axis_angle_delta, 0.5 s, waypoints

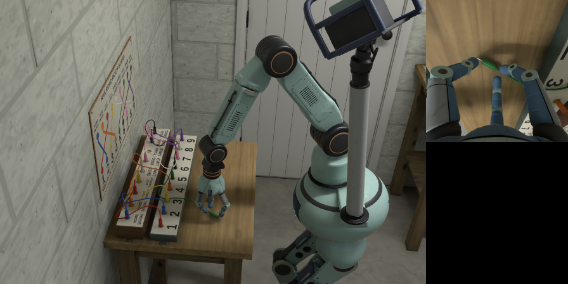R 366 145 31, 2 -1 -100, 88 -48 2, 34, tips 0 -45 147, 13 8 147, -13 8 147. Base. Camera 253 1469 1239, 7 -82 -57, -100 -9 2

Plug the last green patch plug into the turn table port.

position: 0.0 0.0 -1.6; rotation: 0.00 -0.05 1.00 0.5; thumb: 0.0 0.0 0.0; index: 0.0 0.0 0.0; middle: 0.0 0.0 0.0
base: 0.0 0.0 0.0
